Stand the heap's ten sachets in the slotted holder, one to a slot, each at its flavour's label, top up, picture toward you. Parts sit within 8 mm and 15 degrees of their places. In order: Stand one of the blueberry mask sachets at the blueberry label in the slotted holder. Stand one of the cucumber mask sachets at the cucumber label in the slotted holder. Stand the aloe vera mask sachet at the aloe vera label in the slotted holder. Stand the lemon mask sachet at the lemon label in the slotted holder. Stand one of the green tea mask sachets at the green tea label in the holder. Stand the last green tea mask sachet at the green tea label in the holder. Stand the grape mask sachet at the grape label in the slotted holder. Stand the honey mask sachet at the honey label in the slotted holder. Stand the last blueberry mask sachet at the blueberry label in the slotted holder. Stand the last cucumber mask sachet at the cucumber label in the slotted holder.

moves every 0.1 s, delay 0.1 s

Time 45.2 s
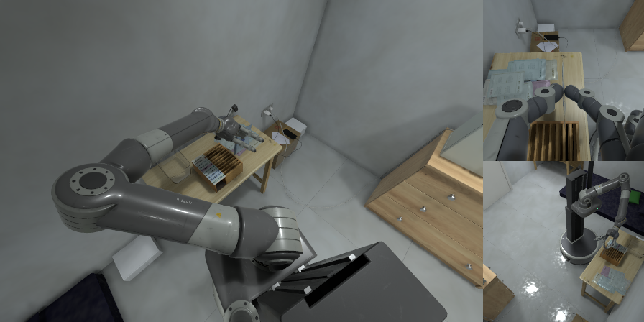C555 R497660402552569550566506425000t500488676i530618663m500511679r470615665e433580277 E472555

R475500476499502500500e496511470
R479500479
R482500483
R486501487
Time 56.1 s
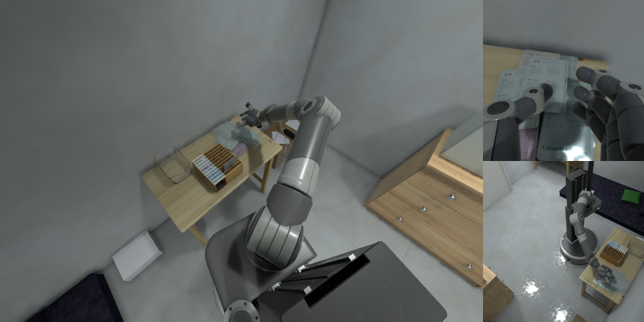C555 R499704469439562549563500578030t500472676i530526678m500525678r470526678e562599361 E472555

hold
hold
R499512509500502500500
R498525519500503500500
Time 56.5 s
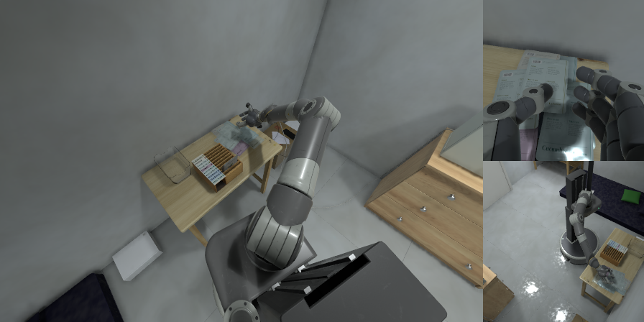C555 R499704470439562550563500577030t500472676i530526678m500525678r470526678e562601362 E472555

R498530521500503500500
R499526517501503500500
R499521511501503500500
R499518506
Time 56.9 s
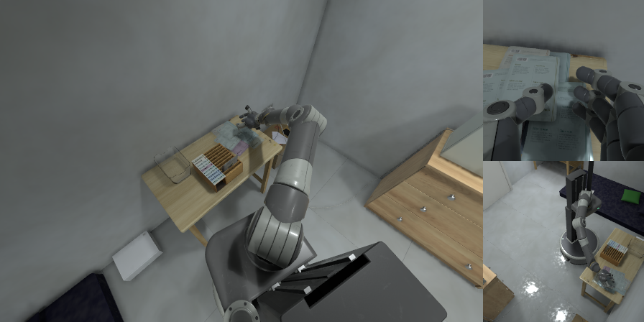C555 R499716478441562552566500575030t500472676i530526678m500525678r470526678e556614366 E472555

R499512503
R500506501
R501503500
hold
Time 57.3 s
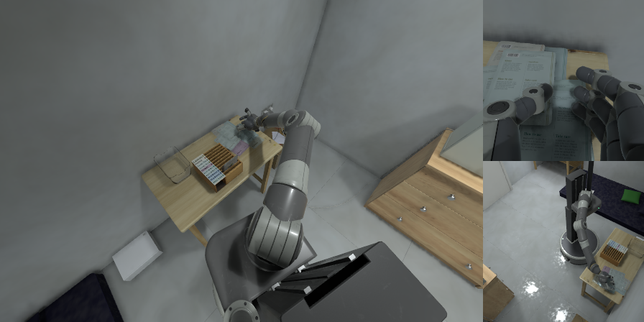C555 R499721479442562553567500574030t500472676i530526678m500525678r470526678e555618366 E472555

R500501500
R500501499
R504501498
R509500496
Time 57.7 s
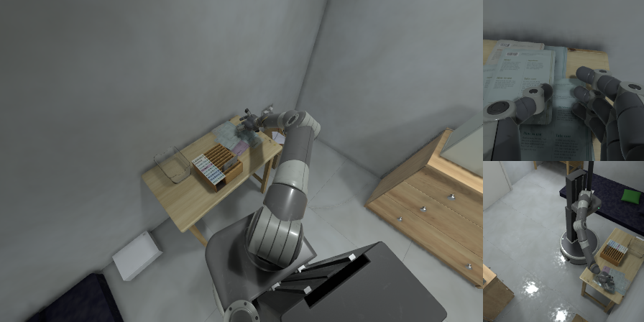C555 R499721479442562553567500574030t500472676i530526678m500525678r470526678e556618366 E472555

R511499495
R510499495
R506500497
R502500499
